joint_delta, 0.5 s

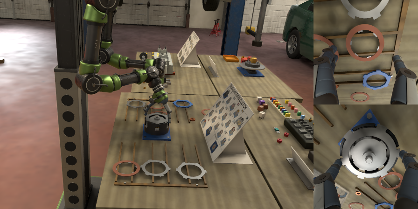R joints -35 -17 110 -40 -80 -109, 364 -116 915, 1 -4 -100, -82 57 -3, 126, tips 0 -66 146, 12 80 142, -12 104 128. L joints -12 -15 105 -40 -92 -88, 367 233 892, 0 0 -100, 15 99 0, 126, tips 0 75 145, 12 -74 147, -12 -74 146. Torso joints 781. Base. Camera 293 -1649 1650, 3 92 -40, 100 -1 5

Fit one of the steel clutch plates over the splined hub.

R501500474498522513499t500511502i500485505m500500500 Lt500500500i500500500m500500500 B500500500
